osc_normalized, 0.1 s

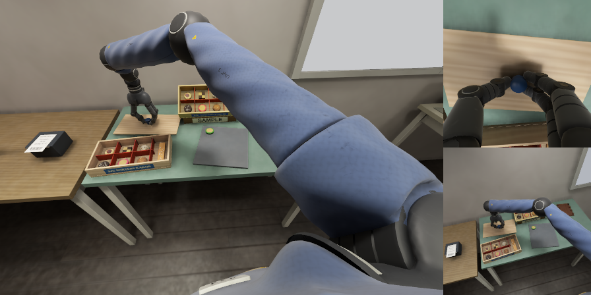R 1011 12 37, -1 -1 -100, -41 -91 1, 20, tips 0 -22 176, 15 21 178, -15 21 178. Base. Camera 132 -36 632, 63 -29 -72, -42 -91 0

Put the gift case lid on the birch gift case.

[0.003, 0.006, 0.036, 0.000, 0.000, 0.000, 0.93, 0.000, 0.000, 0.000, 0.000, 0.000, 0.000, 0.000, 0.000, 0.000, 0.000, 0.000, 0.000]
